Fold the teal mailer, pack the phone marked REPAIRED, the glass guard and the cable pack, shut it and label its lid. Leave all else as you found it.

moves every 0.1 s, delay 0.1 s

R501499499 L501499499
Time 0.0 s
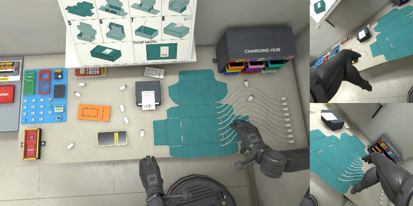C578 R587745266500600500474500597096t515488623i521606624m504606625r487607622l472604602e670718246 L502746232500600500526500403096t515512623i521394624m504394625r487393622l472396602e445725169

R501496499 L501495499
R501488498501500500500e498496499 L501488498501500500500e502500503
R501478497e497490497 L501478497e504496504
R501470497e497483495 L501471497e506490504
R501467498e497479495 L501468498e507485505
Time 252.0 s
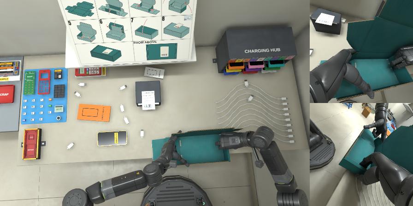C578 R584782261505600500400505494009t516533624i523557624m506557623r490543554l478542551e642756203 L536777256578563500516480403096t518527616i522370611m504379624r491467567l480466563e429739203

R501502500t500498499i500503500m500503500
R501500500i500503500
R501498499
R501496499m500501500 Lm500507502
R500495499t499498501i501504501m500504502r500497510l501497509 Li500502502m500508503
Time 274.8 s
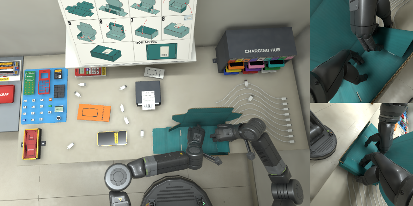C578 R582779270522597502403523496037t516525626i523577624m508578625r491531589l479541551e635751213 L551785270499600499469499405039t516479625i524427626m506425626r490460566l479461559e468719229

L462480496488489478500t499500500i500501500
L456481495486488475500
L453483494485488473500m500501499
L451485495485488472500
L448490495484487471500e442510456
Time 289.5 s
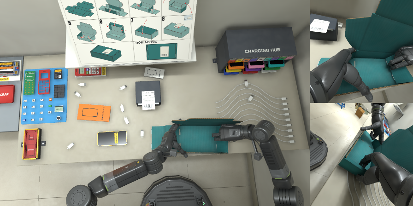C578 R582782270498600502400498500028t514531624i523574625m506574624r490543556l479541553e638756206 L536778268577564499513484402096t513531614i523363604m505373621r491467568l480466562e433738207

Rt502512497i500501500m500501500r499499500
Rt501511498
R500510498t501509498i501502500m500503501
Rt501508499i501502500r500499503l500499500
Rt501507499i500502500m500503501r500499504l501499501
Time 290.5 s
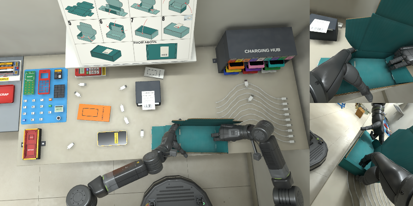C578 R582783270498600502400498499034t514528625i524578625m507578625r490542555l478540554e638756206 L536778268577564499513484402096t513531614i523363604m505373621r491467568l480466562e433738207

Rt501514497i500497500m500497499r500500504l501501499
Rt502515496i500496500m500496499r500500502l500501498
R501510498t501494499i500493500m500493500r500498511l500499504
R501511498t501493499i500493500r500497513l501498505
R501513498t501493499r500497514l501499505
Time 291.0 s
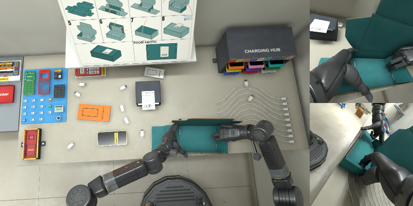C578 R582783270498600503400498499030t515527625i524572625m506572625r490542556l478540556e638756206 L536778268577564499513484402096t513531614i523363604m505373621r491467568l480466562e433738207

R502515498i500498500r500499514
R502517498t499500500r500500514
R502518498496500500500t500502500r500501515
Rr500502514
Rr499503515
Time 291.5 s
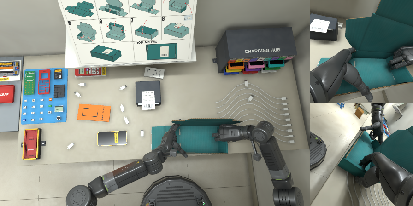C578 R582783270497600504400497500031t515523624i524569625m506569625r491539559l479539559e639757206 L536778267577564499513484402096t513531614i523363604m505373621r491467568l480466562e433738207

Rr499503517
Rr499503517
Rr499503518
Rr499503518
R501517498t500504500i500495500m500495500r500502510
R501513499r500502506
R501510499495500498500i500495500m500495500
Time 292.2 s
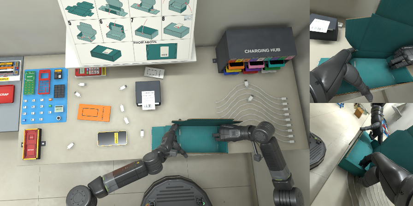C578 R582782270497600505400497500029t515525624i524568625m506568625r490539561l479539559e639757205 L536778267577564499513484402096t513531614i523363604m505373621r491467568l480466562e433738207

R501506499495500497500t500503500i500495500m500495500r500500506
R501504499496500497500t500499500i500495500m500495500
R501503499497500496500t500499500i500499500m500499500
R502502499498500496500t501511497i499495498m500496498r499500504
R503502499498500496500t502526492i498491496m499491495r499501500l500500497
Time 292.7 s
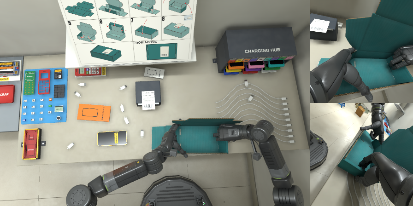C578 R582782270500600502400500500022t515525624i524562626m507562626r491540562l479539559e638756207 L536778267577564499512484402096t513531613i524363604m505373622r491467568l480466562e433738207

R503502499498500497500t503533487i498485494m499486493r500501498
Rm499488494r500501498l501500497
Rt503531487m499489495r500501498l501501498
Rt503531488m500493497r500501498l501501498
Ri498492497l500501498 Lt499496502i501501501m498500499
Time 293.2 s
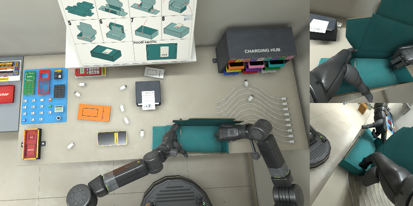C578 R583782270506600501400506499009t515530623i523554623m505554622r490544559l479540555e638755208 L537778268577564499512484402096t513531613i524363604m505373622r491467568l480466562e433738208

Ri498494498l500500498 Lt500493504i501503502
Rt503530487m499496498r500499499l500500498 Lt501492505i501503503m497500498
R499501499i499493497r500499499l500501498 Lt501491505m497503500
Rt503528488l500501498 Lt501490506m498505503
Lt500490505m499507505
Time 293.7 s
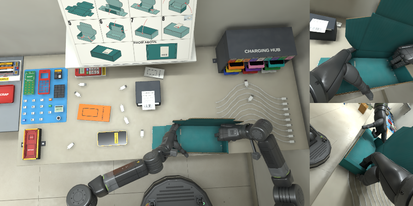C578 R583782270506600501400506499006t515532623i522554623m506554622r490545557l478541553e638755208 L537778267577564498511483402096t515528616i524364605m503371619r491467568l480466562e433737208

Rr500499499
hold
Rt502528488i499494498
Rm500497499r500499499
Ri499495498
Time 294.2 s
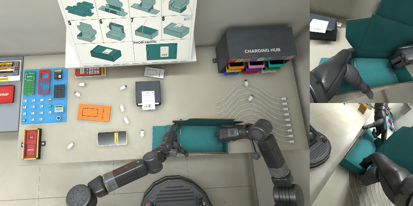C578 R583782270506600501400506499005t515533623i523553623m505553622r490544556l478541551e638755208 L536778267577564498511484402096t515527616i524364606m503371620r491467568l480466562e432737207

R499504499
R498507499
R499509499
R499511499t502528487
R499513499t502529487 Lt498503498m502503501
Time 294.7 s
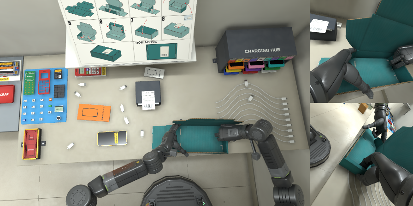C578 R583783270506600502400506500004t515533623i523552623m505552622r490544556l478541551e638755208 L536777267577564498511484402096t515526617i524364606m503371620r491467568l480466562e432737207

R499514499t503527488i499494497m500495497 Lm503505501
R499514499498501501500
Lt497501500m502508503
Lm501509504
Lt497499500m499509505
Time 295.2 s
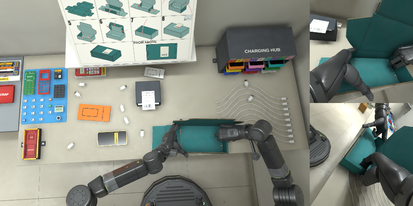C578 R583783270506600502400506500004t516532623i523551622m506551621r490544555l478541551e638755208 L536778267577564499511484402096t515528616i525364606m506372620r491467568l480466562e433737208

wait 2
Lt498500500m499501501
R499512499 Lt499498501m498502501
R500508499 Lt499497502
R500505498 L502500499t500496503m498505502
R500504496498500502500 L502500496500500500500m498506502
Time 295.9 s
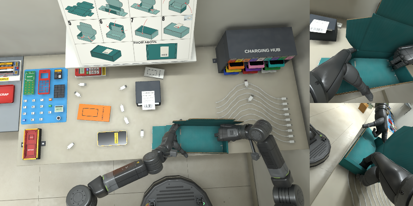C578 R583783270507600502400507500004t516532623i523551622m506551621r490544555l478541551e638755208 L536778267577564499512484402096t514530615i524365606m504371620r491467568l480466562e433738207

R499504493 L502500491500499500500m499508503
R500505489498499502500 L502500487500498500500
R500505486498498502500 L502500483500498500500
R500505484499498501500 L502500481500497500500
R500505484499498501500 L502500481500497500500e498506494
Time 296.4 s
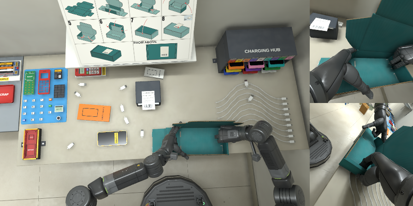C578 R583783268506600501400506497004t515532623i523551622m506551621r490544555l478541551e639755207 L537778264577564500514484402096t515527617i524364606m504372620r491467568l480466562e432739206

R500505485498498501500 L503501481500497500500
R500505486498498502500 L503500482
R500505487 L503501485500498500500
R500505489499499502500 L502500488
R500509493 L502500492
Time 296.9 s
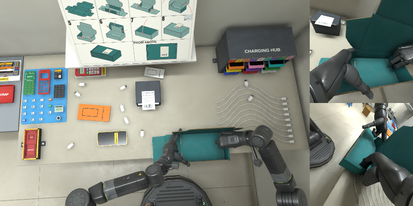C578 R584783262506600502400506493004t515532623i523551622m506551621r490544555l478541551e642756203 L537778256577563504518484403096t515527617i524364606m504372620r491467568l480466562e430742203

R499512496t504528489
L502500499500500501500t498503498m501502501
Rt503528489 L502501499t498504497m501503502
Lm502504503
Lm501506504
